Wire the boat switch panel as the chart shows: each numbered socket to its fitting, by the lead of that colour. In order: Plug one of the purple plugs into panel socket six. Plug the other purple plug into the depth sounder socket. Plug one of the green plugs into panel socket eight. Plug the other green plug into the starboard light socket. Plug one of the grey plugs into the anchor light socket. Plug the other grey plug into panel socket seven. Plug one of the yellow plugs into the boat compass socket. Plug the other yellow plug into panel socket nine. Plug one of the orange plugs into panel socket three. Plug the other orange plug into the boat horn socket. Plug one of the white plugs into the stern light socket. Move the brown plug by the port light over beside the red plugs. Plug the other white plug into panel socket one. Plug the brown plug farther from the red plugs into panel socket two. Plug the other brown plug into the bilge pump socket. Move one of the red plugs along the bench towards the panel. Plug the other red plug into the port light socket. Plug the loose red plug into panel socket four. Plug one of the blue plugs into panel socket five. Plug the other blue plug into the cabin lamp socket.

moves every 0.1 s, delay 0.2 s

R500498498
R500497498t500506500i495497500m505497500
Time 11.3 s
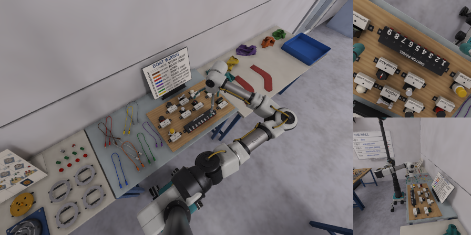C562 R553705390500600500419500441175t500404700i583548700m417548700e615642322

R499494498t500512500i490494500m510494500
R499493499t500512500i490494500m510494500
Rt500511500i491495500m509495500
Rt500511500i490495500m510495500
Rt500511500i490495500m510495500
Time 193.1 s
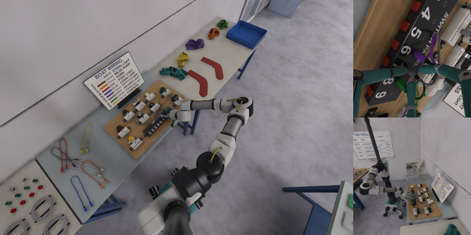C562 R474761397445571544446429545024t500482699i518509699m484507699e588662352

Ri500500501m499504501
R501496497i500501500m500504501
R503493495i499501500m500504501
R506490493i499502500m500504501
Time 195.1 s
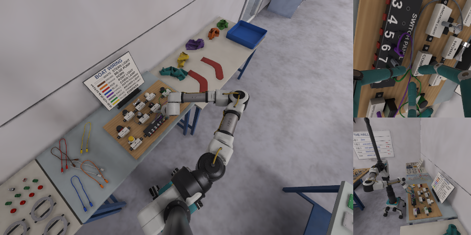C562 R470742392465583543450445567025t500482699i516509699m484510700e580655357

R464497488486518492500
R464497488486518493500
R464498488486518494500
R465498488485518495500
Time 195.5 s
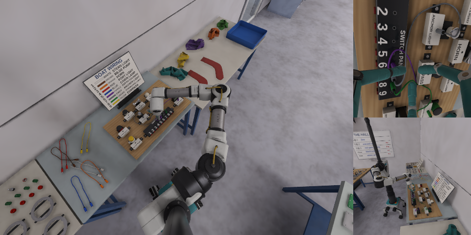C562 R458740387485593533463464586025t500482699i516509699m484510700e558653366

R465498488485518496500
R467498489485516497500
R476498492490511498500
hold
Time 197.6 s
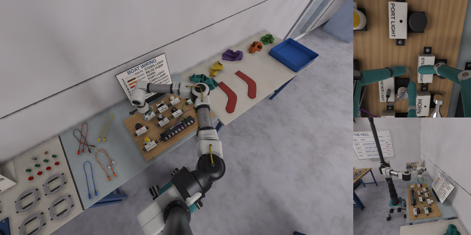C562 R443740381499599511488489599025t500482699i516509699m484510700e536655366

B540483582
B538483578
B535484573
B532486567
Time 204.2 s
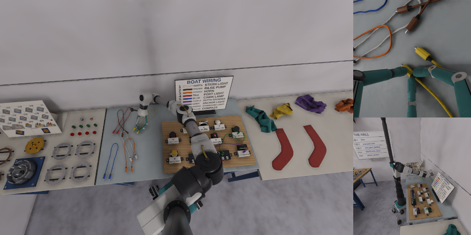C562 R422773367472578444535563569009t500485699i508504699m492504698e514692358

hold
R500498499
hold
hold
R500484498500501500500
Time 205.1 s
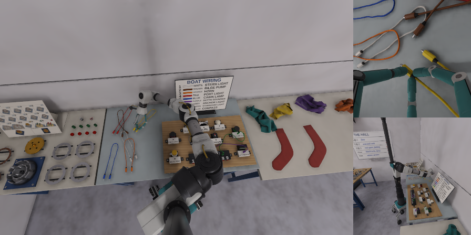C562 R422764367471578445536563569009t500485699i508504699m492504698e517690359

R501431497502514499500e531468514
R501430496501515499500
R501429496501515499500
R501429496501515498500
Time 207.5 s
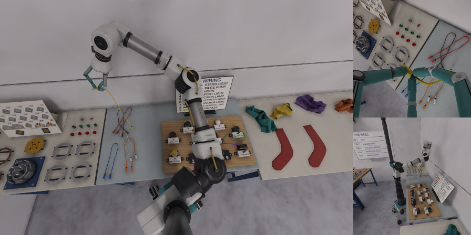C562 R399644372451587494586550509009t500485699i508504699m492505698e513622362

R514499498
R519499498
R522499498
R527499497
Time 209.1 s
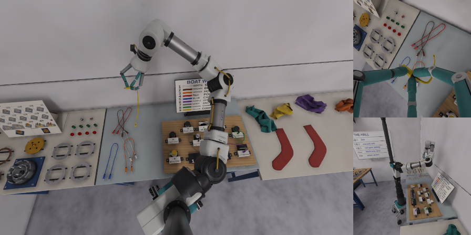C562 R444643373450586495586550509009t500485699i508504699m492505698e552628364

R543499500
R539498501e534506489
R535499501e529506490
R530498500
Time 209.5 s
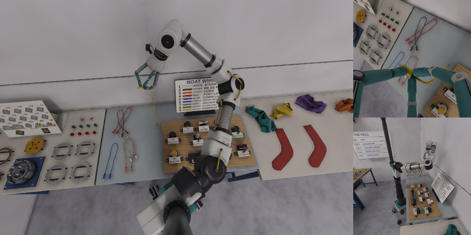C562 R460643374450586495586550509009t500485699i508504699m492505698e565631361

R526499500
R522499501
R518499500
R514499499
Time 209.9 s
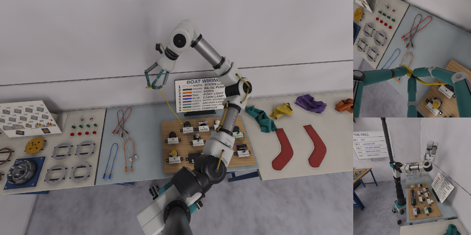C562 R470643375450586495586550509009t500485699i508504699m492505698e573633358

R510499499
R506499499
hold
hold
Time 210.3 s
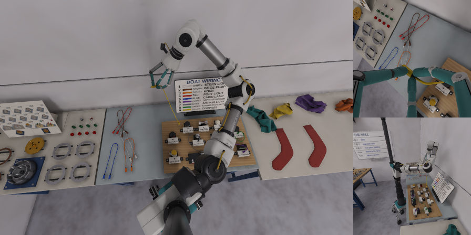C562 R475643375450587495586550509009t500485699i508504699m492505698e577634357

hold
hold
hold
hold
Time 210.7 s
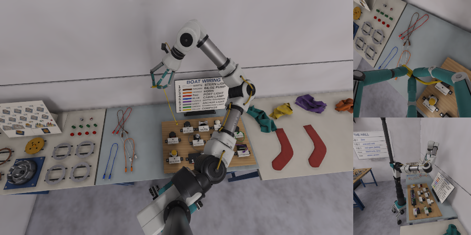C562 R476643375450587495586550509009t500485699i508504699m492505698e577635357

R499498497
R498498497
hold
R499499498
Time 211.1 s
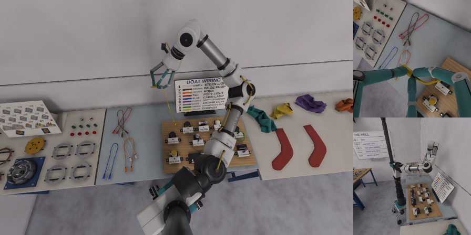C562 R475643375450587495586550509009t500485699i508504699m492505698e577635357

hold
hold
hold
hold
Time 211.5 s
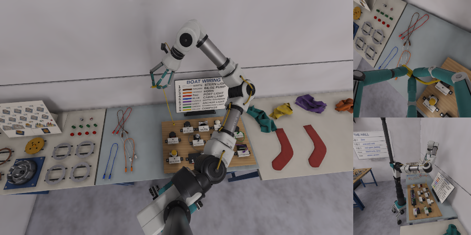C562 R475643375450587495586550509009t500485699i508504699m492505698e577635357

hold
hold
hold
hold
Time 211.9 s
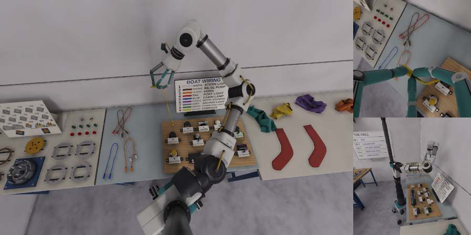C562 R475643375450587495586550509009t500485699i508504699m492505698e577635357

hold
hold
hold
hold
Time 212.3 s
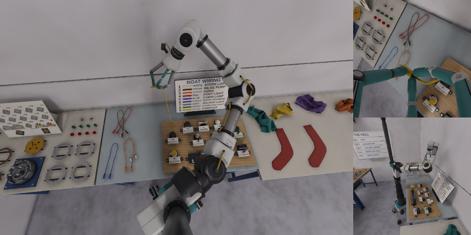C562 R475643375450587495586550509009t500485699i508504699m492505698e577635357

hold
hold
hold
hold
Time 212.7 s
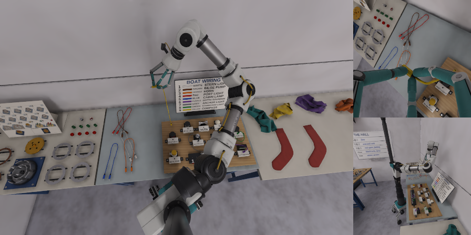C562 R475643375450587495586550509009t500485699i508504699m492505698e577635357

hold
hold
hold
hold
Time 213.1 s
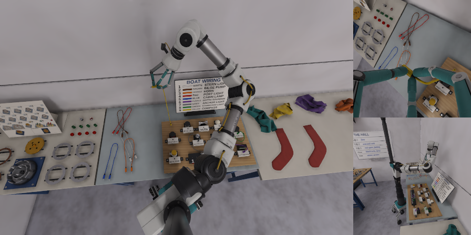C562 R475643375450587495586550509009t500485699i508504699m492505698e577635357

hold
hold
hold
hold
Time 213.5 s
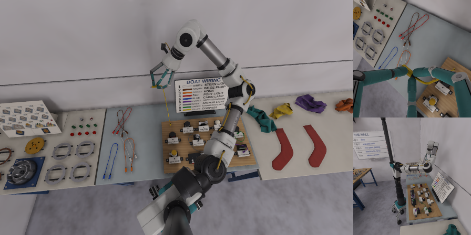C562 R475643375450587495586550509009t500485699i508504699m492505698e577635357

hold
hold
hold
hold
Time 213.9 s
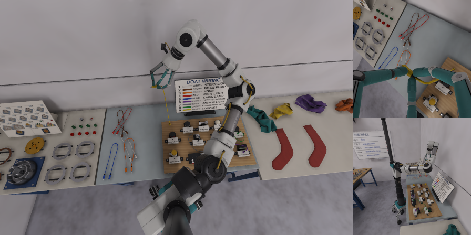C562 R475643375450587495586550509009t500485699i508504699m492505698e577635357

hold
hold
hold
hold
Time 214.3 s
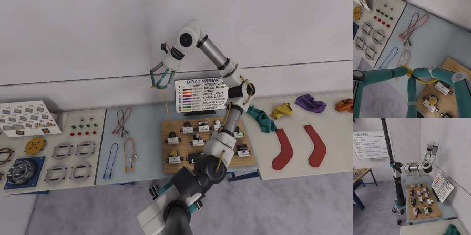C562 R475643375450587495586550509009t500485699i508504699m492505698e577635357

hold
hold
hold
hold
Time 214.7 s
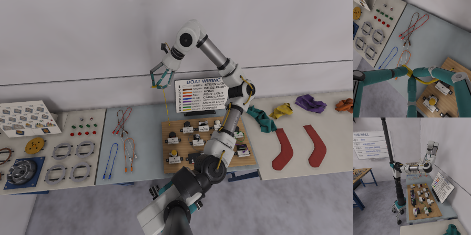C562 R475643375450587495586550509009t500485699i508504699m492505698e577635357

hold
hold
R503509497500501499500
R505521496501503498500
R508531494501508494500
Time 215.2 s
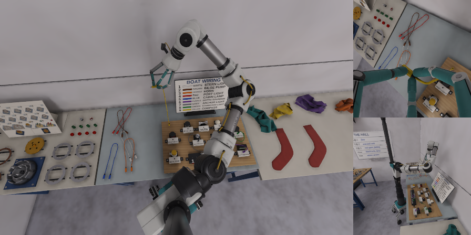C562 R475643375450587495586550509009t500485699i508504699m492505698e577635357

R508533494501513490500
R508534493500517487500
R506534494499519486500
R506535494498519486500
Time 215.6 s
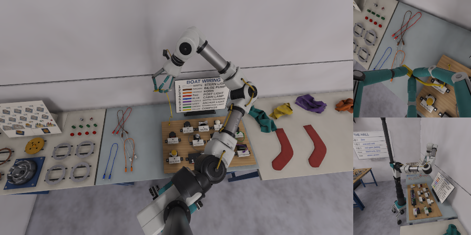C562 R478652374455589499589545503009t500485699i508504699m492505698e580637355

R507535494498519486500e498499501
R507535494497518486500
R507534495497519486500
R507534495495519486500
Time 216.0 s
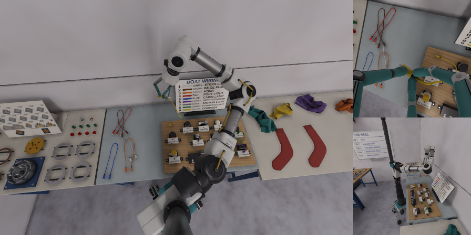C562 R481665373471595505594530482009t500485699i508504699m492505698e579637356

R507535496495519486500
R507536496494518487500
R507536496494518487500
R508535496493519488500
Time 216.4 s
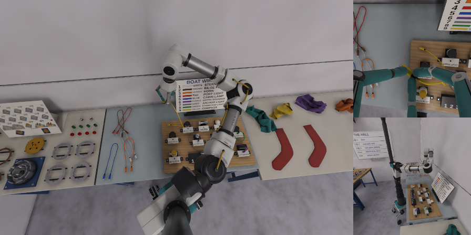C562 R485677372488599505591513460009t500485699i508504699m492505698e575637358

R508535497492519488500
R508536498491519489500
R508536498491518489500
R508536498490518490500e496510503
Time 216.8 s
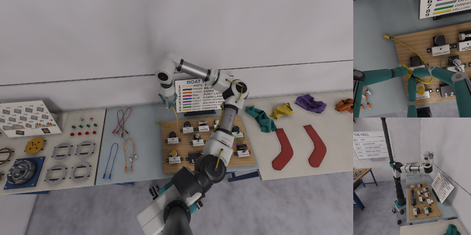C562 R488688371501600499582499443009t500485699i508504699m492505698e571640361

R509536498490519490500e495511503
R509536498489519491500
R509537498489519492500
R509537498488518493500
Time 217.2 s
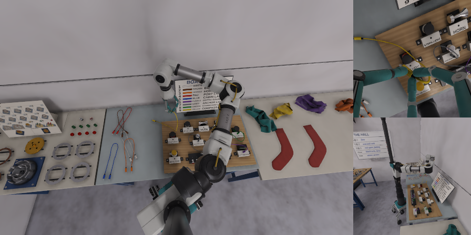C562 R493702370513598484564479426009t500485699i508504699m492505698e569643362

R510537498488518493500
R511536498488518493500
R510534498489518494500
R507524498492513497500
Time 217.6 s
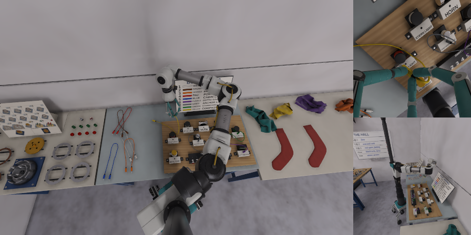C562 R496715369517593467544463418009t500485699i508504699m492505698e568649363

hold
R501503498499502500500
hold
hold
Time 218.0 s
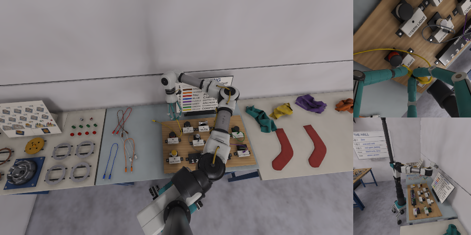C562 R499724368515588455528452417009t500485699i508504699m492505698e568654362

B497498497
B489491489
B478481477
B466472465
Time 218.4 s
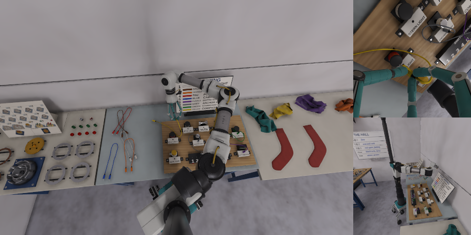C562 R499725368515588455528452417009t500485699i508504699m492505698e569654362

B457466456
B452463451
R502499500 B452462449
B454465452
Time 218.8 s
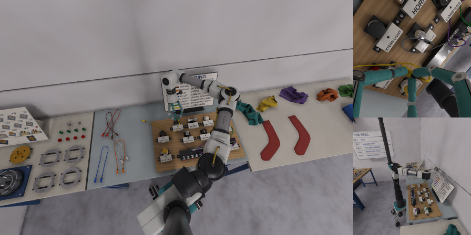C562 R502724369516588455528452417009t500485699i508504699m492505698e572654364

B461471459
B471479469
B483488482
hold
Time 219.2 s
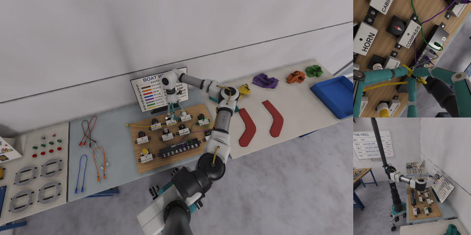C562 R498725368514588455528452417009t500485699i508504699m492504698e566654362

hold
hold
hold
hold
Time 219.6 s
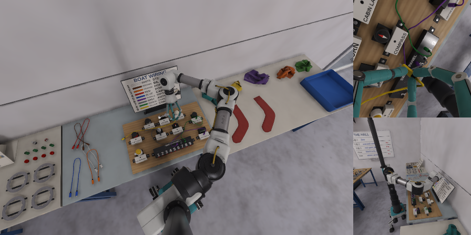C562 R496724367515588455528452417009t500485699i508504699m492504698e565654362

hold
hold
hold
hold
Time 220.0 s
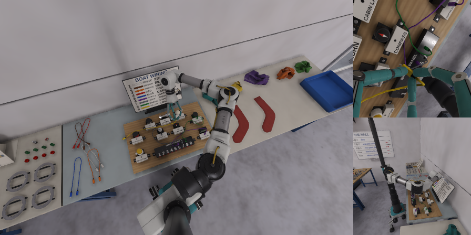C562 R499724368515588455528452417009t500485699i508504699m492504698e568654363

hold
R504511498496506499500
R507524498491512498500
R511535498487517497500
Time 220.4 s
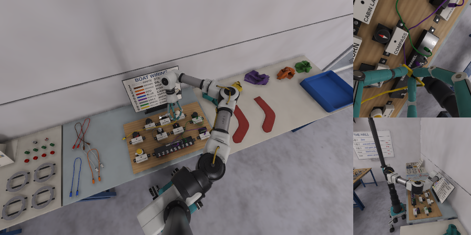C562 R499724368515588455528452417009t500485699i508504699m492504698e568654363

R511537498486519497500
R510538498487519498500
R509539498487519499500
R507539499487519500500
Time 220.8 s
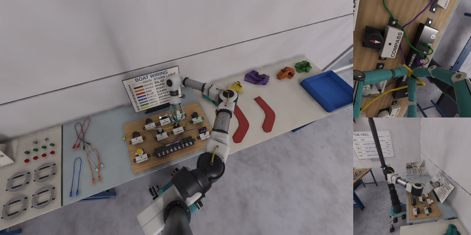C562 R502735367508580440511440421009t500485699i508504699m492504698e569660362

R506539499487519500500
R504535499490515501500
R502529499493511501500
R500518498
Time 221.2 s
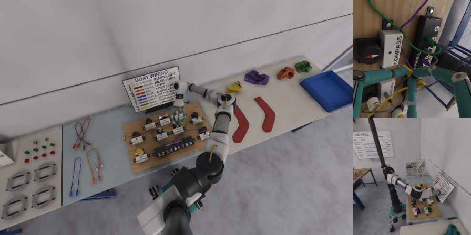C562 R503748366494569428494428431009t500485699i508504699m492504698e570668360

hold
hold
R500499499
hold
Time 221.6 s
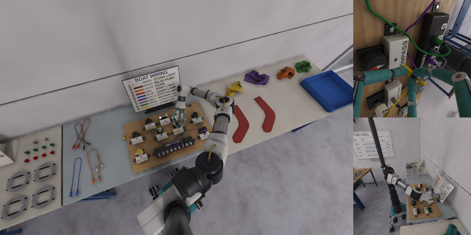C562 R503754366488566426490425435009t500485699i508504699m492504698e569672359

hold
R500502500500500498500
R499505501
R499507501500500498500
